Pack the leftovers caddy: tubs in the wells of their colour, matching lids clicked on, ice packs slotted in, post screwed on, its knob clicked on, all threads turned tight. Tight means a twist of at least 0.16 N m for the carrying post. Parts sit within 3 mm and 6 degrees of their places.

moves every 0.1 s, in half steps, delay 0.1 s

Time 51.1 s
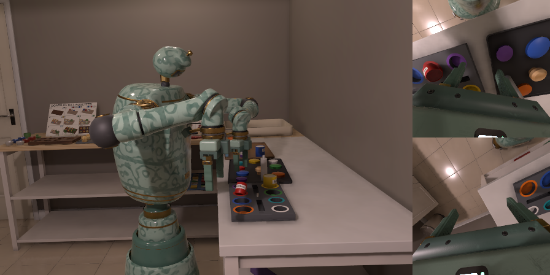C511 R502582483500600500527500596110e431540478 L533606609501600499552501585068e549548683

L512498609
L513498611
L513498611503502500500
L512498609
L513496608
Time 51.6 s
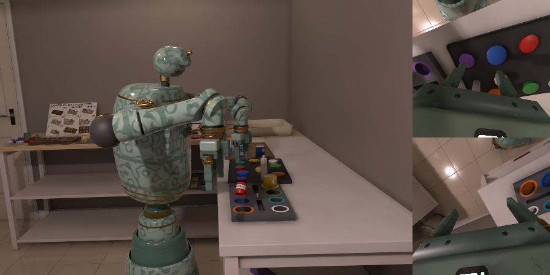C511 R502582483500600500527500596110e431540478 L537605638501600499554501584068e538547713

L514496610501500502500
L513498611501502502500
L512498609
L513498608
L514496610
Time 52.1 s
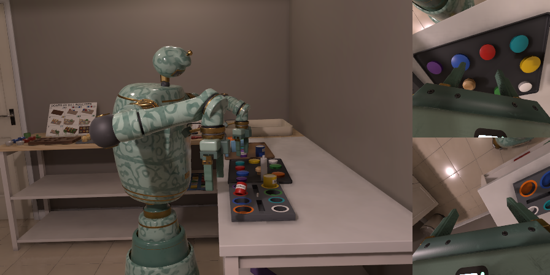C511 R502582483500600500527500596110e431540478 L541604667500600499555501584068e514545737

L513496611
L513498611501502502500
L514498610
L513496608
L513496608502500499500
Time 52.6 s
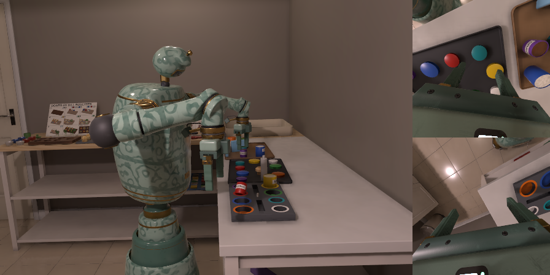C511 R502582483500600500527500596110e431540478 L544604696499600499556501583068e491540747

L513498608502502499500
L513498608e457496507
L515496607e465502505
L515496607e474502503
L513496608e481504502
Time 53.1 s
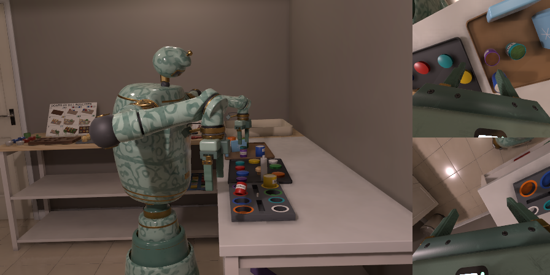C511 R502582483500600500527500596110e431540478 L548603725500600499557501582068e480539749

L513496608502502499500
L513498608
L516498608
L515496607
L515496607503502500500
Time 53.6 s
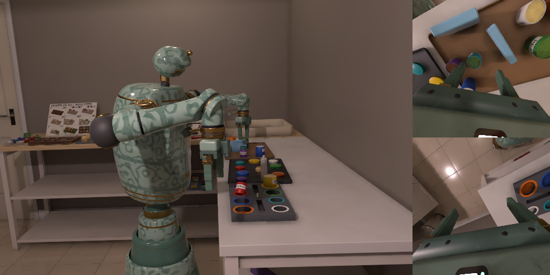C511 R502582483500600500527500596110e431540478 L552602755500600499557501582068e481539749

L515498607
L516500605
L516504605
L514512587
L508522558
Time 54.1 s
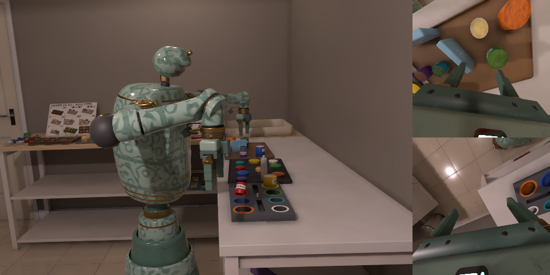C511 R502582483500600500527500596110e431540478 L555602783500600499558501581068e495542746

L507522531
L503514510
L501506502
hold
L500500500500502500500
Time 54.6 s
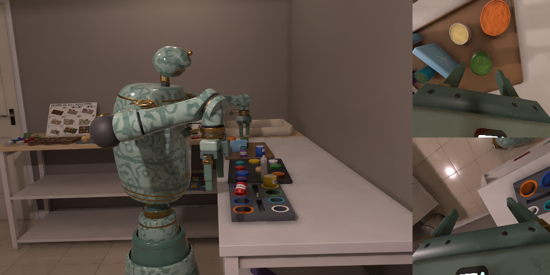C511 R502582483500600500527500596110e431540478 L556606789500600500558500581068e499543745

hold
hold
L502516499
L503534497
L502544499
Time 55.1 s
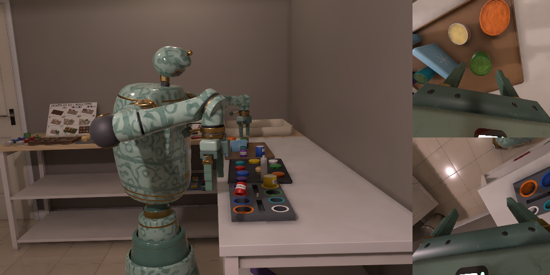C511 R502582483500600500527500596110e431540478 L556609789500600500559500581068e501543744

L500544500
L499534498
L499522498
L500510500
hold
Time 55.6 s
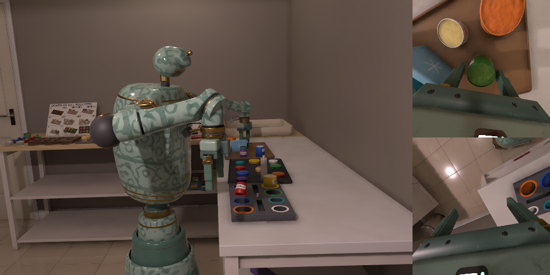C511 R502582483500600500527500596110e431540478 L556618788500600500559500581068e503546743

hold
L498498501500500500460
L498498501500500500460
L500500500500500500460
L499500498500500500490
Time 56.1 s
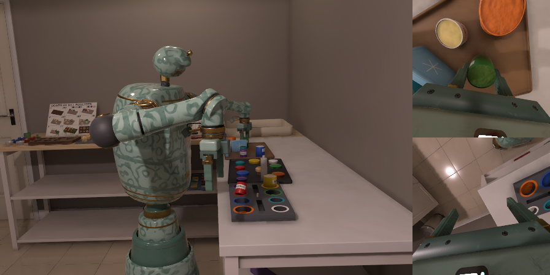C511 R502582483500600500527500596110e431540478 L557618789500600500559500581052e503546743

L499496498500500500490
L500482500500500500490
L500464500
L499454498
L497456500
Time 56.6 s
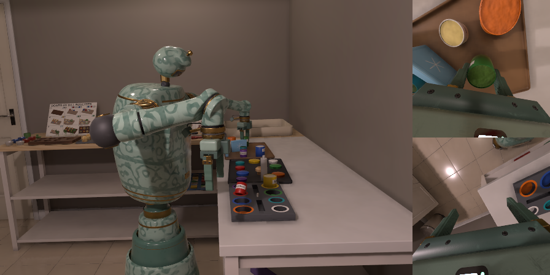C511 R502582483500600500527500596110e431540478 L557613789500600500559500581052e501544744

L498474501
hold
hold
hold
hold
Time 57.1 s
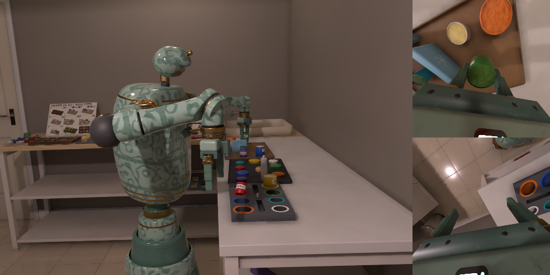C511 R502582483500600500527500596110e431540478 L556609789500600500559500581052e500543745

hold
L499498498
hold
L499498498
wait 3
L500472497
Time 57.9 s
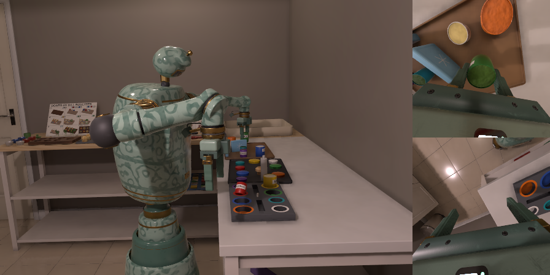C511 R502582483500600500527500596110e431540478 L556609788500600500559500581052e500543745

L500444490
L499424473
L499418452
L500428428e459498513
L501446409e462504510
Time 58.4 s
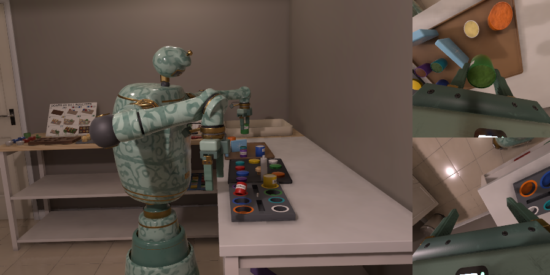C511 R502582483500600500527500596110e431540478 L556591778500600501559499581052e491540748

L501468396
L500484389
L500494386
L500498386
L500500386
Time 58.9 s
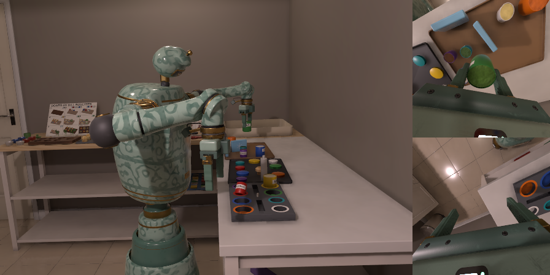C511 R502582483500600500527500596110e431540478 L557586749500600501559499581052e485540749

L499500388
L499500388
L500500386
L500500386
L500498386
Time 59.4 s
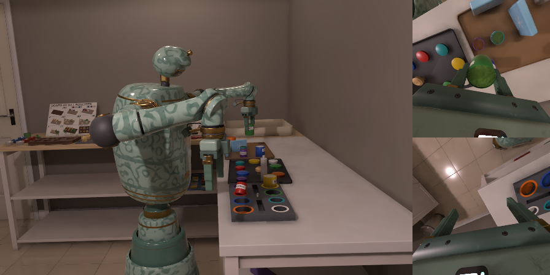C511 R502582483500600500527500596110e431540478 L557586720500600501559499581052e491539747

L500500386
L500500386
L500498386500500500500
L499498388
L499498388e575502462
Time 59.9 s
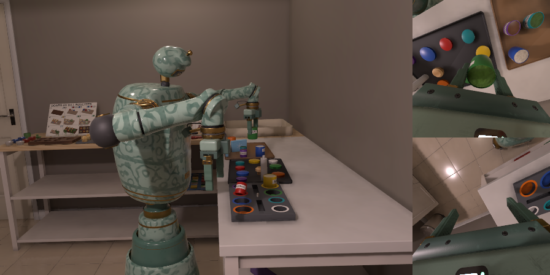C511 R502582483500600500527500596110e431540478 L557586689500600501559499581052e508542741

L500498389
L500498389
L500498389
L500498389
L500498389
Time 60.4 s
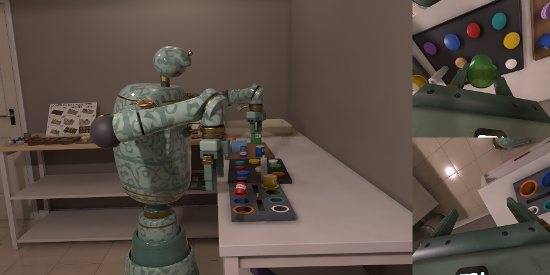C511 R502582483500600500527500596110e431540478 L558585659500600501559499581052e530541724

L500498389499500498500
L500498389
L501498391
L501498391
L501498391
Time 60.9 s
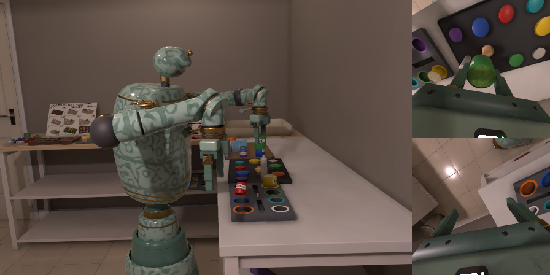C511 R502582483500600500527500596110e431540478 L558585629500600501559499581052e545538699

L500498389e529500396
L500498389e522504394
L501498388
L503500389
L500498389
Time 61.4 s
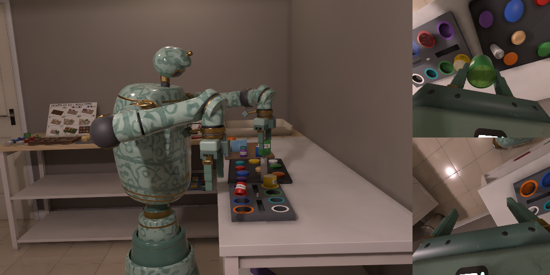C511 R502582483500600500527500596110e431540478 L558585599499600501559499581052e550537670

L500504389
L501512391497500497500
L502528398
L501546406
L502570426
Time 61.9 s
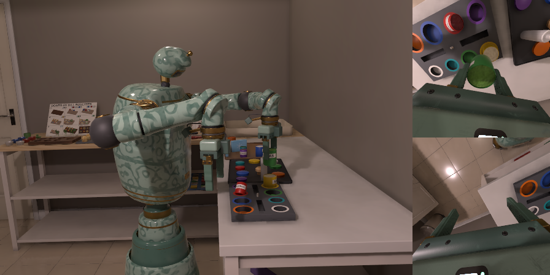C511 R502582483500600500527500596110e431540478 L558591571500600501559499581052e544540641

L502584449
L503576475
L502558493
L501534502
L501514502
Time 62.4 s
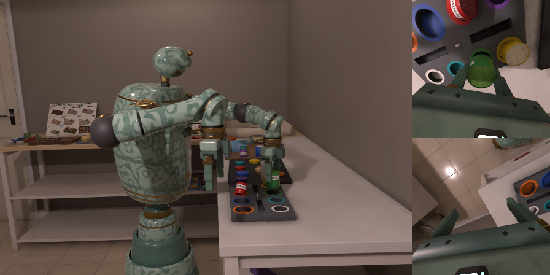C511 R502582483500600500527500596110e431540478 L558608564500600500559500581052e540551634

L501504502
hold
hold
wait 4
L500496503
hold
